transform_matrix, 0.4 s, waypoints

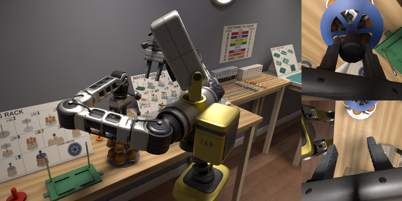R 304 -98 1274, 1 34 -94, 100 -4 0, 51. L 364 61 1091, 1 0 -100, -17 99 0, 36. Base. Camera -304 738 1617, 54 -73 -41, -80 -59 0
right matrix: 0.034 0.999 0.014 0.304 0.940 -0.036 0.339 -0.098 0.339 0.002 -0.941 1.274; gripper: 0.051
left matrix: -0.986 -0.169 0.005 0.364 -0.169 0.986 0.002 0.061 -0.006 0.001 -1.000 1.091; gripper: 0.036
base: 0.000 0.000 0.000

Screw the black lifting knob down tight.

right matrix: 0.033 0.999 0.015 0.304 0.940 -0.036 0.339 -0.098 0.339 0.003 -0.941 1.273
left matrix: -0.766 0.643 0.003 0.363 0.643 0.766 0.005 0.061 0.001 0.006 -1.000 1.092; gripper: 0.000
